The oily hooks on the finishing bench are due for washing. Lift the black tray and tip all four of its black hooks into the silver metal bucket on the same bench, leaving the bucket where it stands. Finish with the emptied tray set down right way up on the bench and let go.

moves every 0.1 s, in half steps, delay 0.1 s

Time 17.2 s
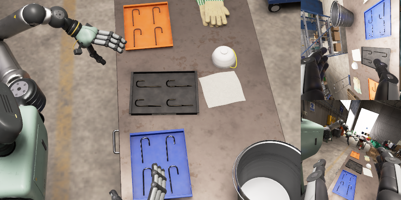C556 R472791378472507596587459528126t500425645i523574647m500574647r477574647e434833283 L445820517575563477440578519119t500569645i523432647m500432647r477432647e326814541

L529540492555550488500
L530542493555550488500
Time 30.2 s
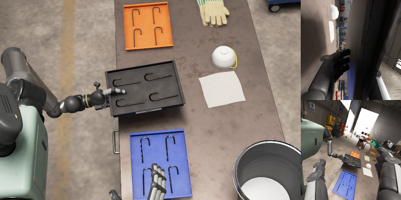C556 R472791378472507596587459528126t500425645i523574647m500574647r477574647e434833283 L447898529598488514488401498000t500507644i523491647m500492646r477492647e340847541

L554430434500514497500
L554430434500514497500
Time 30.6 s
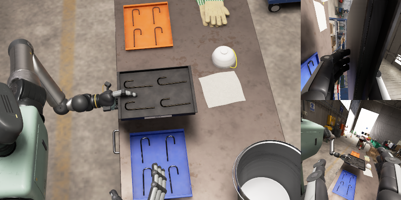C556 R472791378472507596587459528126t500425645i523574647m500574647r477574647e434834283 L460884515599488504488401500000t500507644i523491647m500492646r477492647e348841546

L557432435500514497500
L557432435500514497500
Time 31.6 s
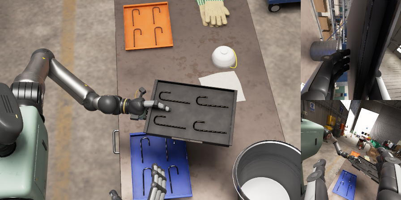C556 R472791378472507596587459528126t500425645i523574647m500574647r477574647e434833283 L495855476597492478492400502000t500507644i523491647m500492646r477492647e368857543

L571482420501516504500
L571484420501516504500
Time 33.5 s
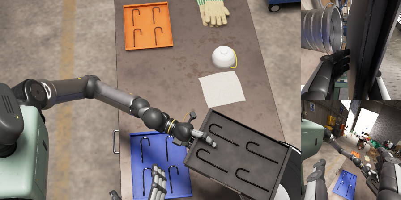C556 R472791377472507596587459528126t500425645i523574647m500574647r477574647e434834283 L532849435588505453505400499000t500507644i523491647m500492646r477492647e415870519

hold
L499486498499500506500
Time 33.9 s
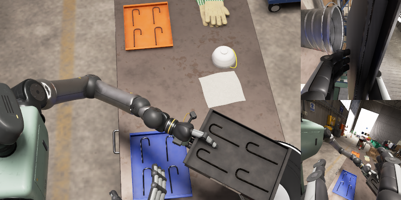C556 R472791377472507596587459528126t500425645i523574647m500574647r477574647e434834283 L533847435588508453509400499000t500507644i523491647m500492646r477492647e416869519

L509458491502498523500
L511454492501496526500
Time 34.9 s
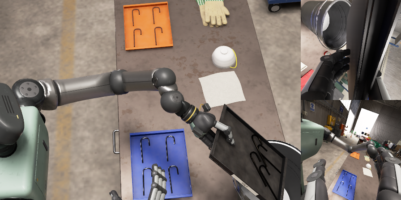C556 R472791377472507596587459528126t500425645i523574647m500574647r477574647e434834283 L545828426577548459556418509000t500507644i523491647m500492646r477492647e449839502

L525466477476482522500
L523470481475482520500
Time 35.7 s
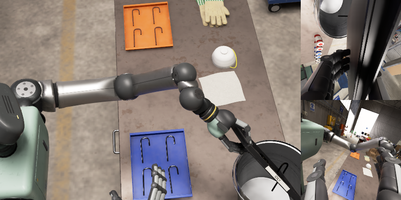C556 R472791377472507596587459528126t500425645i523574647m500574647r477574647e434834283 L556818420573557461568449553000t500507644i523491646m500492646r477492647e458823484

L511488502471480511500
L509492506473478510500
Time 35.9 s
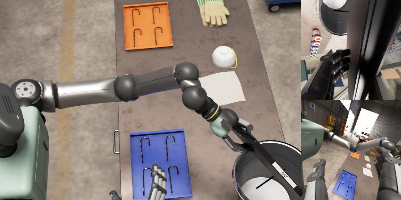C556 R472791377472507596587459528126t500425645i523574647m500574647r477574647e434834283 L558817419573556460566459563000t500507644i523492646m500492646r477492647e459822482

L505492507470478509500
L503494505470480509500
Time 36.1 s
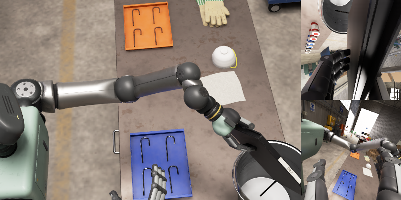C556 R472791377472507596587459528126t500425645i523574647m500574647r477574647e434834283 L560816420573556461562469572000t500507644i523492646m500492646r477492647e459822481

L505496507470480509500
L503494508470480509500e500516486
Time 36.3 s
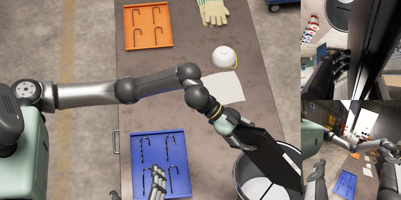C556 R472791377472507596587459528126t500425645i523574647m500574647r477574647e434834283 L561816420574555460557480579000t500508644i523492646m500492646r477492647e459823480

L504494509470480509500
L505496511470480509500
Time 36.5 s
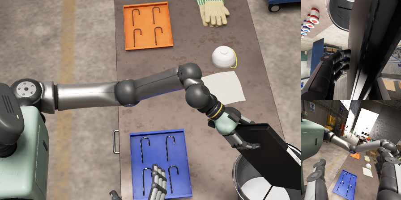C556 R472791377472507596587459528126t500425645i523574647m500574647r477574647e434834283 L562816421574554460552492585000t500508644i523493646m500492646r477492647e459825479

L506496515470480509500
L506494518470482509500
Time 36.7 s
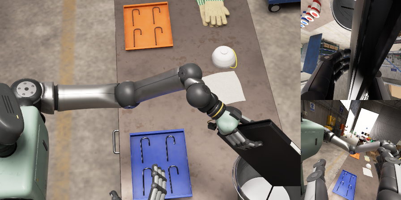C556 R472791377472507596587459528126t500425645i523574647m500574647r477574647e434834283 L562816421575553460547501588000t500507644i523493646m500492646r477492647e459826478

L505496524470482509500t500472481i500518492r500522488
L504498529470480509500
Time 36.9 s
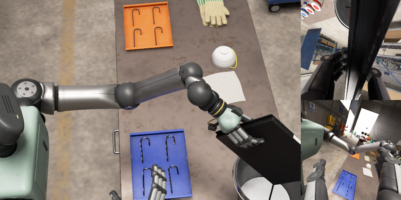C556 R472791377472507596587459528126t500425645i523574647m500574647r477574647e434834283 L564816424575552459538516591000t500507644i523493646m500492647r477491647e459828478

L504500537468480510500
L505500541470482509500
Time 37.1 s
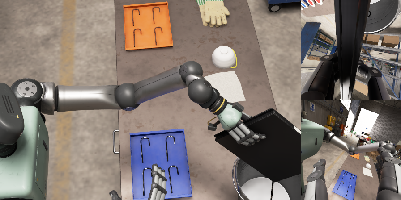C556 R472791377472507596587459528126t500425645i523574647m500574647r477574647e434834283 L565816426576551459532525591000t500507644i523492646m500492647r477491647e458829478

L503500542473484507500t500473483i500519491
L501500536477486506500
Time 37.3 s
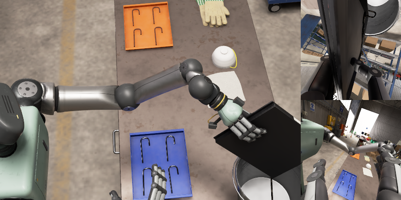C556 R472791377472507596587459528126t500425645i523574647m500574647r477574647e434834283 L566817431577549459523539589000t500506643i523492646m500491647r477491647e458831479

L500502527482490506500
L499500516490494503500
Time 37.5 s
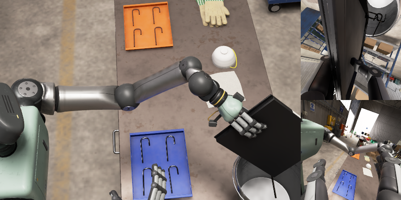C556 R472791377472507596587459528126t500425645i523574647m500574647r477574647e434834283 L566817435577548459517546587000t500506643i523492647m500491647r477491647e457833480

hold
hold
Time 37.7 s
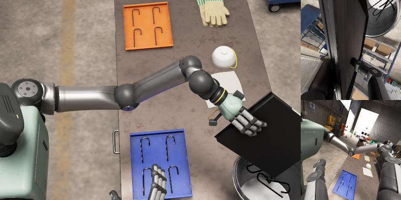C556 R472791377472507596587459528126t500425645i523574647m500574647r477574647e433834283 L567817436577548459515549586000t500506643i523491647m500491647r477491647e457833480

hold
L495496503
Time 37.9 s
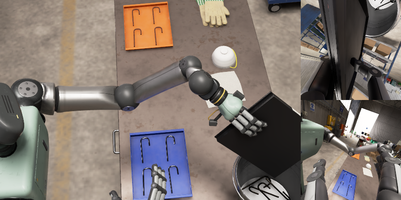C556 R472791377472507596587459528126t500425645i523574647m500574647r477574647e433834283 L567817436577548459515549586000t500506643i523491647m500491647r477491647e457833480

hold
Lt500474484i500520490m500520490
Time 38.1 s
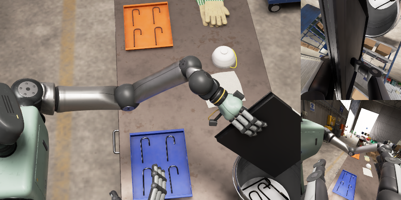C556 R472791377472507596587459528126t500425645i523574647m500574647r477574647e433834283 L567817436577548459515549586000t500506643i523491647m500491647r477491647e457834480

hold
hold
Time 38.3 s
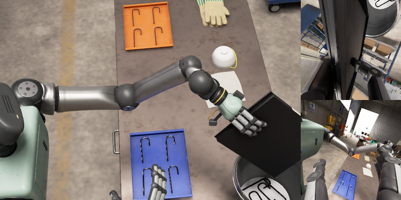C556 R472791377472507596587459528126t500425645i523574647m500574647r477574647e434834283 L567817436578548459515549586000t500506643i523492647m500491647r477492647e457833480

hold
L489486508503504490500
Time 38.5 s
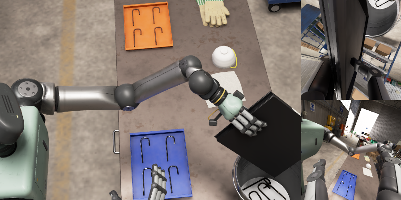C556 R472791377472507596587459528126t500425645i523574647m500574647r477574647e434834283 L567817436578548459515549586000t500506643i523492647m500491647r477492647e457833480

L482474513509506481500
L475464520514508475500
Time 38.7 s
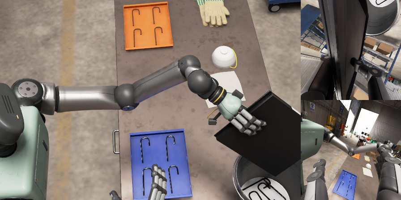C556 R472791377472507596587459528126t500425645i523574647m500574647r477574647e434834283 L566816437579546459519546587000t500506643i523492647m500492647r477492647e457834481

L470460524518510470500
L463462527520510469500
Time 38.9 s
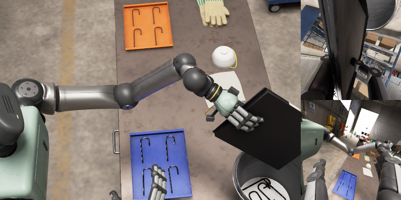C556 R472791377472507596587459528126t500425645i523574647m500574647r477574647e434834283 L563812439582540459526539589000t500506643i523492647m500492647r477492647e456836483

L459472532522508469500
L452480539522508469500e477538536
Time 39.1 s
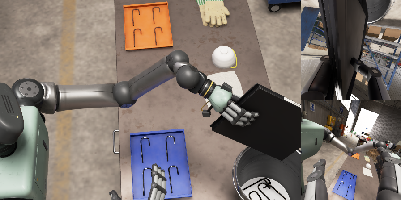C556 R472791377472507596587459528126t500425645i523574647m500574647r477574647e434834283 L559808442584534459533528590000t500506643i523492647m500491647r477492647e454839487

L442488546525506470500t500475485r500523487
L436498551526504471500
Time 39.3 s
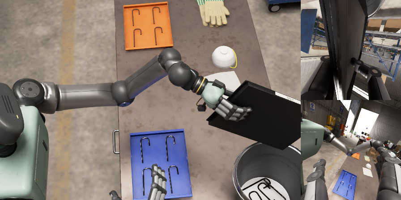C556 R472791377472507596587459528126t500425645i523574647m500574647r477574647e434834283 L554806446587529459537516591000t500506643i523491647m500492647r477492647e451844492

L429504556527502473500
L427510560527502473500
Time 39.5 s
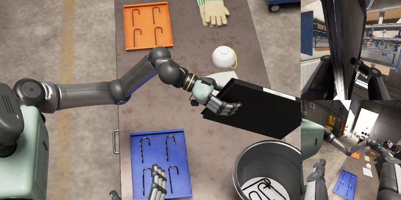C556 R472791377472507596587459528126t500425645i523574647m500574647r477574647e434834283 L547807451589524461539502592000t500507643i523491647m500492647r477492647e447849497

L425514561529502472500e438550551
L424518562530500473500e432552549
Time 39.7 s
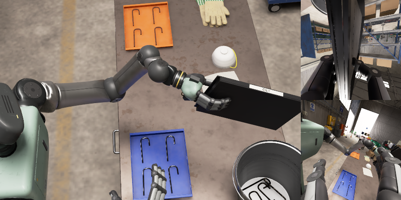C556 R472791377472507596587459528126t500425645i523574647m500574647r477574647e434834283 L539808458591519463539488591000t500507644i523492647m500492647r477492647e441854504

L422520563529500475500e423548550
L421528564529500475500e409552548
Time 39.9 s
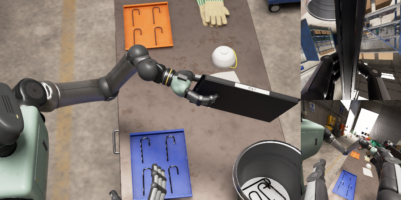C556 R472791377472507596587459528126t500425645i523574647m500574647r477574647e434834283 L531810464593515465538474589000t500507644i523492647m500492647r477493647e433860509

L419536565530498476500e396558540
L419546565526496479500e385560528
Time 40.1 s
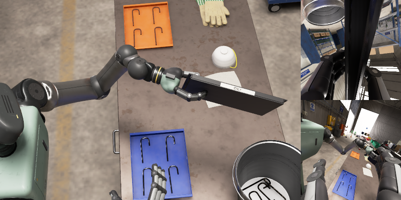C556 R472791377472507596587459528126t500425645i523574647m500574647r477574647e434834283 L523813471594511467535461585000t500507644i523492646m500492647r477493647e424866515

L422554563526496481500e380558514
L427562560524496485500e380560497
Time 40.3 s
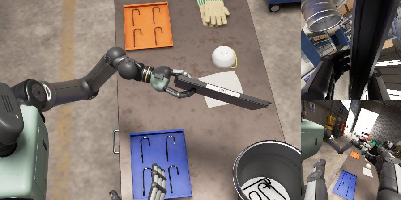C556 R472791378472507596587459528126t500425645i523574647m500574647r477574647e434834283 L514819477595508469531450581000t500508644i523492646m500492647r477493646e411872519

L430566560522494487500e377558480
L430566560521492485500t500473482i500519491r500521488e376554464
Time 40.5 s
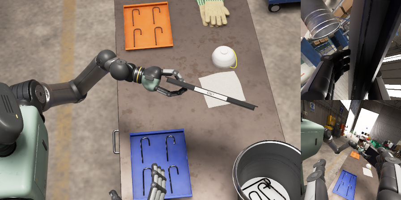C556 R472791378472507596587459528126t500425645i523574647m500574647r477574647e434834283 L506826484595506471527441576000t500508645i523492646m500493647r477493646e398878520

L430566557521492485500e376546451
L429570558521494488500e379540441
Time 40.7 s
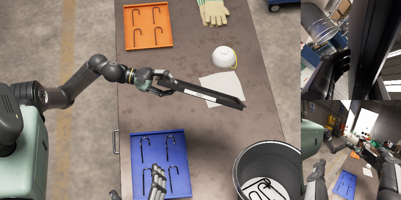C556 R472791378472507596587459528126t500425645i523574647m500574647r477574647e434834283 L501831488596505473524436573000t500508645i523492646m500493647r477493646e384884517

L429570558521494488500e385530432
L429570558521492488500e393522429
